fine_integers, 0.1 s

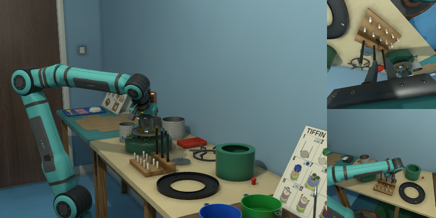R 297 -267 204, 45 25 -86, -49 87 0, 22. Camera -799 -1504 614, 68 71 -20, 72 -70 -2
29706,-26677,20370,-6625,25332,1751,2169

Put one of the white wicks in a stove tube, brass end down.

32625,-21253,17125,-7335,24205,2401,2169
